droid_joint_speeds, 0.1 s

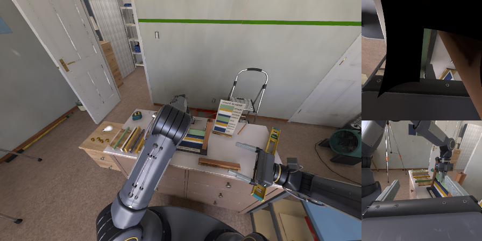R joints 22 6 -9 132 66 82 24, 338 -143 311, 29 95 -7, 94 -28 18, 110. L joints -39 58 -54 72 39 70 78, 572 75 165, 0 -23 -97, 100 0 0, 11. Torso joints 520. Base. Camera 54 16 739, 72 15 -68, 20 -98 0

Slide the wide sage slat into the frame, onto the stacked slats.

[0.00, 0.00, 0.00, 0.00, 0.00, 0.00, 0.00, 0.00, -0.02, 0.04, 0.02, 0.09, 0.02, -0.17, -0.04, 0.76, 0.000, 0.000, 0.000, 0.00]
